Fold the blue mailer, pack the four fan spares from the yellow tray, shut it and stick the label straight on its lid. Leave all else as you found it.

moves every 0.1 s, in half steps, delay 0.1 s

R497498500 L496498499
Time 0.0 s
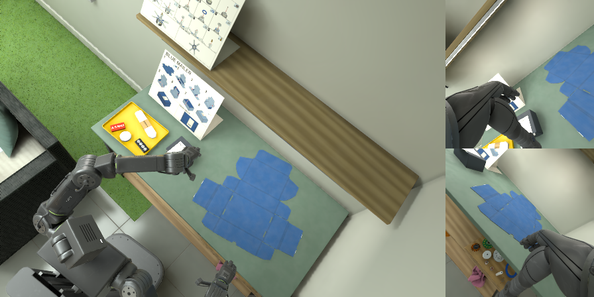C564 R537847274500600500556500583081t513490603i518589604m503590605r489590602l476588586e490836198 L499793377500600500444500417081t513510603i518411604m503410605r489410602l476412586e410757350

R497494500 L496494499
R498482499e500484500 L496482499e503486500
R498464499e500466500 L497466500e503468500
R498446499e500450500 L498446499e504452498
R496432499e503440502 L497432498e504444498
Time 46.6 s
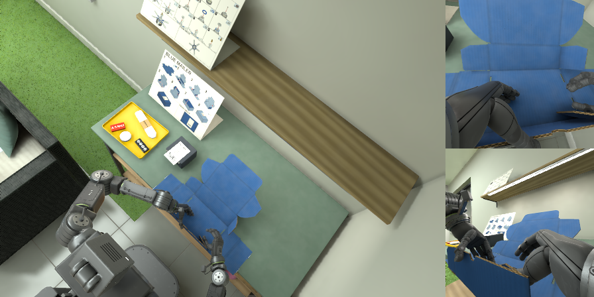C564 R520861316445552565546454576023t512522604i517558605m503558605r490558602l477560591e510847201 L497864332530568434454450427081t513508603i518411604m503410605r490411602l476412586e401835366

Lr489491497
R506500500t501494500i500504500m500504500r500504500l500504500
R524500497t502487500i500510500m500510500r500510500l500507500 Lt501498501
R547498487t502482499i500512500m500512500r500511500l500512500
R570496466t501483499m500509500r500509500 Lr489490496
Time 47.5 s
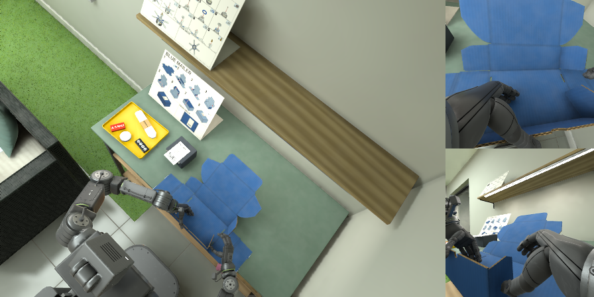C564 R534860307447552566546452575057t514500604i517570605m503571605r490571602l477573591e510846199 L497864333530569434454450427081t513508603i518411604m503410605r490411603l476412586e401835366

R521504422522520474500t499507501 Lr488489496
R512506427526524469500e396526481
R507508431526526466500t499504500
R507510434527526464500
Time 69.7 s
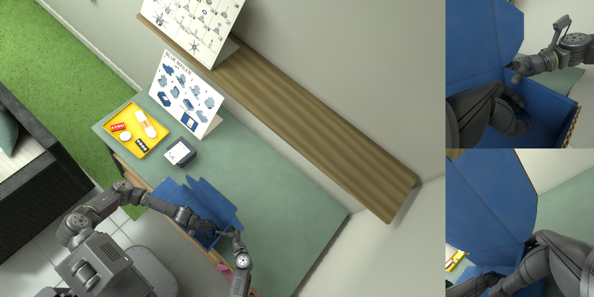C564 R541861327420529553559520578081t526488602i518586605m503587605r490587603l476586587e536832217 L528870315530575441409503458022t512478604i518443605m503443605r490443602l477441592e423840357

R536468480490496498500t488516502i500489500m500488500r500489500l500490504e523462493
R561466463491492490500t492507501i500501500m500499500r500494500l500495502e525456488 Lr498497501
R578470446492488480500t497516500i500493500m500496499r500494500l500496501
R582466439494486470500t499530496i500485499m500492499 Ll496501500
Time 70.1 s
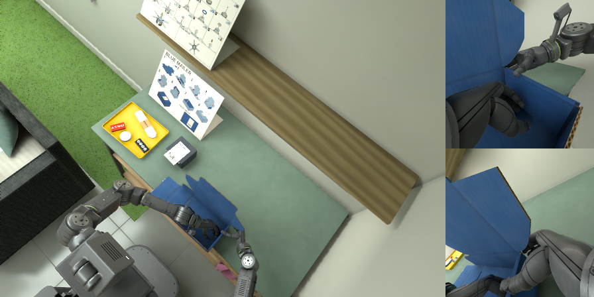C564 R547857324420533549558524578062t515502605i518576606m503577605r490575602l477576591e539828217 L528870315529575441409503458022t512478604i518443605m503443605r490443602l477442592e423840357

R579446441493486463500t502541490i499477497m500487498 Ll495501500
R570426449493488457500t499493500i500502500m500498501l500499500 Lr499496502
R560412456492488456500t498478503i500511501m500503501
R540414469493490460500 Ll495501501
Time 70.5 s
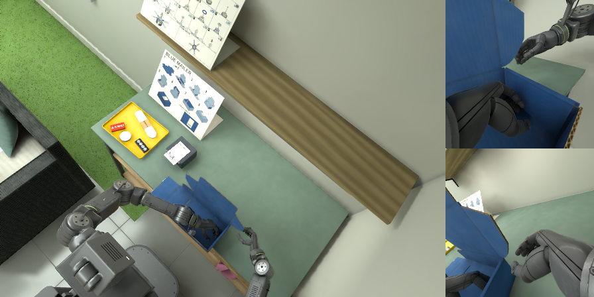C564 R559850315425551542556515582028t514525603i517563605m503568605r490572602l477573591e542820213 L528870315529575441409503458022t512478604i518443605m503443605r489444602l477442592e423840357

R503428494496492471500
R466448510498496483500
R442468504 Ll494501500
R433480488 Lr499495502
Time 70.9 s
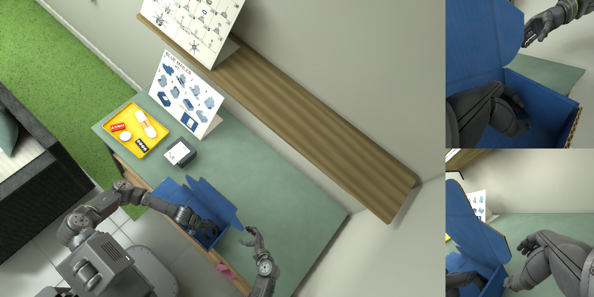C564 R560839313432563538554509584051t512507605i517571606m503571605r490572603l477573591e544813211 L528870315529575441409503458022t512478604i518443605m503443605r489443602l477442592e423840357

R431492471 Ll493501500
R428496466 Lr500495502
R425500471 Lr500495501
R419500485 Ll493501500
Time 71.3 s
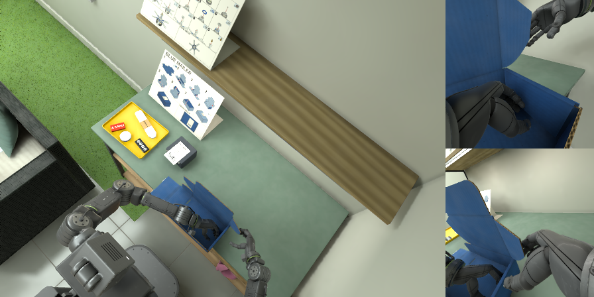C564 R550838309433563538555508583052t512507605i517573605m503571605r490572603l477573591e543808203 L528870315529575441409503458022t512478604i518443605m503443605r490442603l476442592e423840357

R416500503499498501500i501498500 Ll493501500
R421500518
R434498528i502497500 Lr499497501
R462498521i502496500
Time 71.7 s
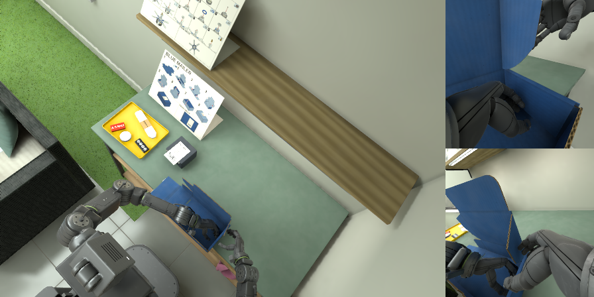C564 R538838309433563538555509583053t512507605i517574605m503571605r490572603l477573591e542805199 L528870315529575441409503458022t512478604i518443605m503443605r490441603l476442592e423840357

R509498495 Lr499498500
R553500466
R586502443
R596502436 Lr499499500
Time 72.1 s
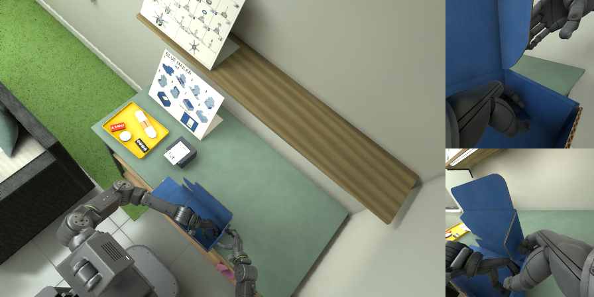C564 R539838308432563537554509584051t512507605i518570605m503571605r490572603l477573591e542806200 L528870315529575441409503458022t512478604i518443605m503443605r489441602l476442592e423840357

R586500443i500501500e494474478
R563500456 Lr499500500
R537498475i499502500
R516498488 Lr500501501
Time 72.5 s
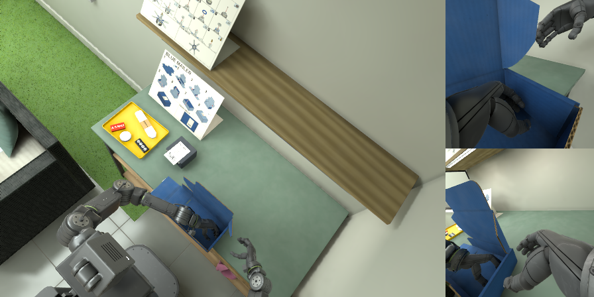C564 R553838300432563537554509584052t512507605i518571605m503571605r490572603l477573591e541801196 L528870315529575441409503458022t512478604i518443605m503443605r489441602l476442592e423840357

hold
hold
hold
Rt500503500i500495500m500496500r500496500l500495500 L491494502497494503500t500505501i500495500m500495500r499495500l494496501
Rt500509500i500490500m500490500r500490500l500489500 L487478509497490503500t500511501i500489500m500489500r500493500l497491501
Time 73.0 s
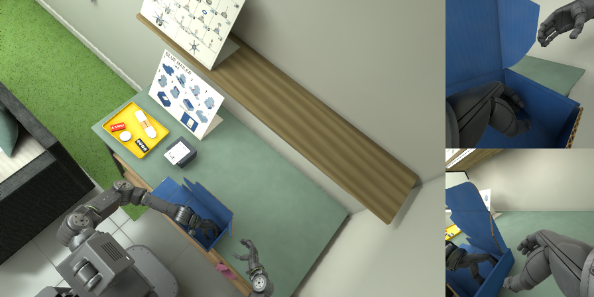C564 R554838299432563537554509584052t512507605i517572605m503571605r490572603l477573591e541801195 L528870315529575441409503458022t512478604i518443605m503443605r490442603l477443592e423840357

Rt500511500i500488500m500488500r500488500l500488500 L476462536t500513500i500487500m500487500r499486500l499485499
R494498500t500510500i500490500m500489500r500489500l500495500 L463452561496492501500r500490499l501487498e460470545
R478500496500496494500t500504500i500495500m500495500r500494500l500496500 L440456582494494500500r500495499l501493499
R455504489498492489500t500504500i500497500m500497500l500497500 L418466594493492498500l501498500
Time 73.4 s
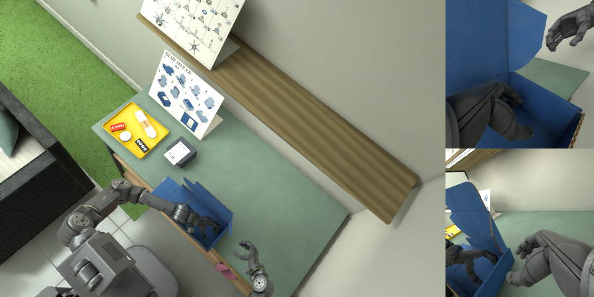C564 R554838299432563537554509584030t512517605i517560605m503559605r490560603l477562592e540801195 L526866319531575441411501454047t512490605i518431605m503430605r489429602l475429592e420839359

R423510481495486480500t500504499i500498500 L399478597492490500500
R396514478493482471500t501515496i500492498m500495499 L388486597490488498500l501501500
R380516493493480469500t500502500i500499500m501500500 L382490596489486499500
R376520518493480469500i500502500m500501500 L379492596489484499500e366446528
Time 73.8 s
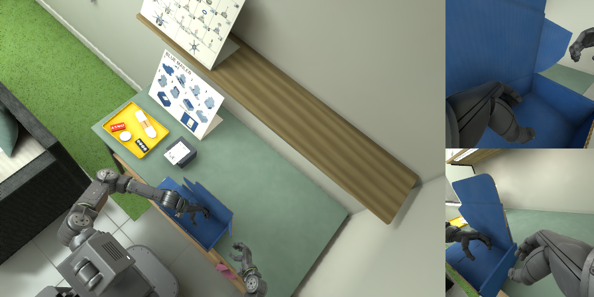C564 R545839297436570532550506586019t513524604i517555605m503556605r490557603l477559592e539796192 L512861334535572440414500450050t512492604i518430605m503429605r489429602l477427592e403833368

R390520557494482473500i500504501 L379492596489484499500e369434522
R405522592497486479500 L379492596489484499500
R420520617497488481500 L379492596489484499500
R426522624498490483500 L381492598489486499500
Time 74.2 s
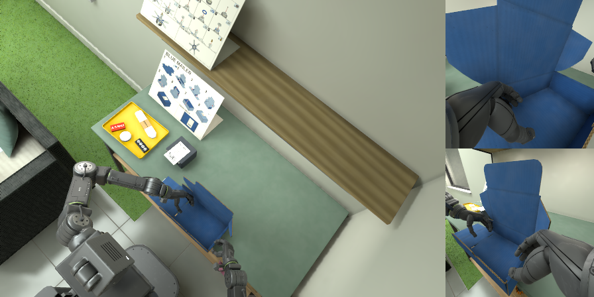C564 R527843302445580523541502591021t512523605i517557605m503556605r490557603l477559592e541802196 L494860349540569439418497442050t512492604i518430605m503429605r489429602l477427592e382824371

R429530624496492484500 L386494601489486499500
R432544616498494486500 L403496605490486498500
R443570601499496490500 L458504609493488498500
R458594579 L519512604
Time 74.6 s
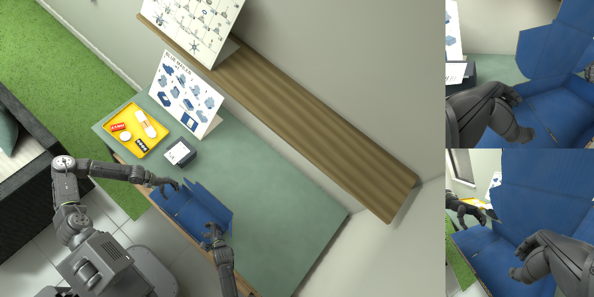C564 R516848322450585519536501593022t512522605i517557605m503557605r490557603l477559592e543821218 L476859365545565439423493436050t512492604i518430605m503429605r489429602l477427592e365812371

R475606550 L569518575
R489602524 L589518538
R497582506 L582514495e574530516
R497562497e489516499 L564508469e555516512
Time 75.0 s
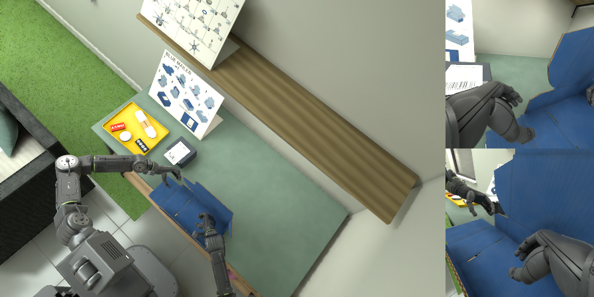C564 R511863332452586518535500594022t512522605i517557605m503557605r490557603l477559592e538832228 L481862379547563439425493434050t512492604i518430605m503429605r489429602l477427592e372816373

R499546496 L538504465
R499536496 L519500477
R500524497
hold
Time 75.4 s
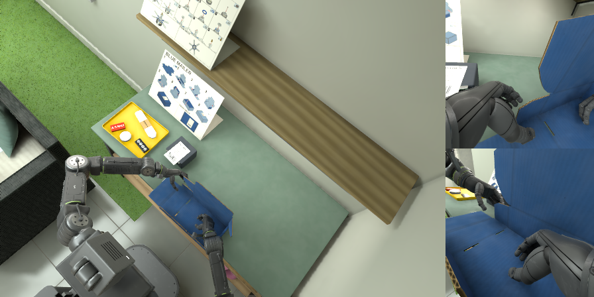C564 R511871333452586519535499593022t512522605i517557605m503557605r490556602l477559592e537834228 L489863375548563439425493434050t512492604i518430605m503429605r489429602l477427592e379817374

hold
R499518496
Rr498502502
hold
Rr498503503
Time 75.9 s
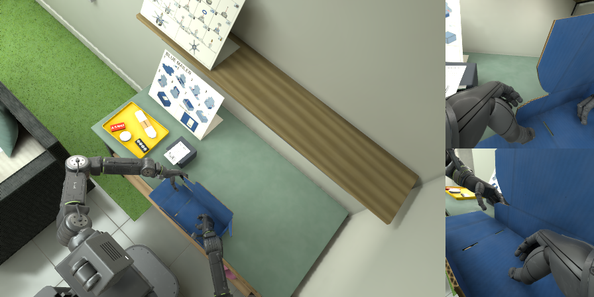C564 R511871333454586520535498593022t512522605i517557605m503557605r491555600l477559592e536834228 L490863375548563439425493434050t512492604i518430605m503429605r489429602l477427592e379818374

hold
Rr497504503 L503500500
Rr497504504
Rr497505504
Rr496505504 L503500497
hold
Rr496506503
Rr495506503
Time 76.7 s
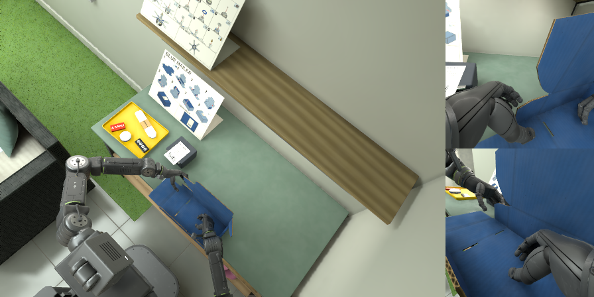C564 R511871333454586520535497594022t512522605i517557605m503557605r490555601l477559592e536834228 L490863375548563439425493434050t512492604i518430605m503429605r489429602l477427592e380818374

Rr495507503 L495500491t500505500i500495500m500495500r500495500l500496499
L481500476499500501500t500511500i500489500m500489500r500490500l500491498
L468500453t500515500i500486500m500485500r500485500l500488496
Rr496508504 L459498432497500503500t501514499i500487499m500486500l500490495
L466498415l500494497
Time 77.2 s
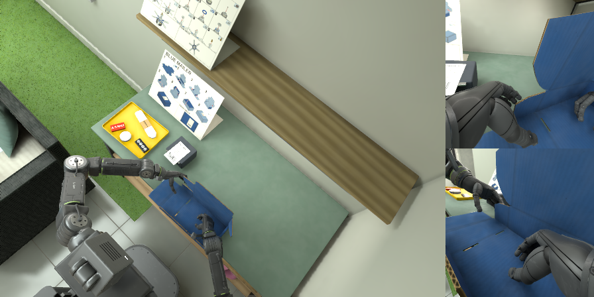C564 R511871333454586520535497594022t512522605i517557605m503557605r489555601l477559592e536834228 L488863372548563439425492434071t512502605i518418606m503419606r489419602l477418589e377817374

Rr496509504 L483498404i500497499r500495500
L510498404
Rr496510504 L538498408
L544498430i501500500
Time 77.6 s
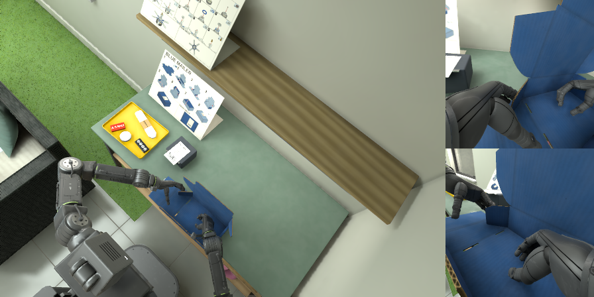C564 R511871333454586520535497594022t512522605i517557605m503557605r489555602l477559592e537834228 L483863358547563438425491434081t513510603i517410604m503410605r489410602l477413586e372819371

L530498456l500499500
Rr496510504 L493498495503496500500
Rr495511504 L454500539511490501500i502500500
L422502569517482501500
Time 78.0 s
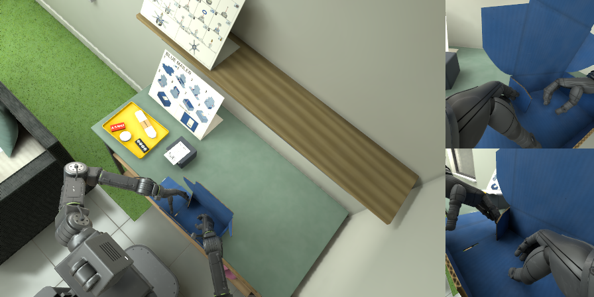C564 R511871333454586520535497594022t512522605i517557605m503557605r490556602l477559592e537834228 L488863350547563439426491434081t513511603i517412604m503410605r489410602l477413586e376825369

L401502582523478501500i501498499
Rr495512503 L395504560520472504500i500498499
L398504522514468503500
L413504482506462503500
